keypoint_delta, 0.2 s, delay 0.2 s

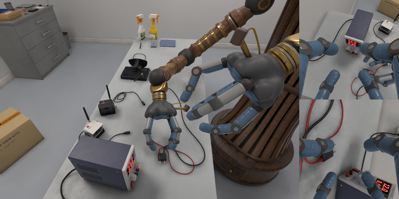R 30 577 373, 3 56 -83, -70 -58 -41, 77, tips 0 -49 179, 48 0 179, 0 48 179, -49 0 179. L 101 290 279, -78 62 -9, -51 -56 65, 59, tips 0 40 179, 39 0 179, 0 -39 179, -39 0 179. Camera 654, -2 67 74, 100 4 0

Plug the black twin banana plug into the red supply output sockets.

R501528479501502501495496498t500498500i502500500m500502500r498500500 L500500500497498502502503496t500500500i500500500m500500500r500500500
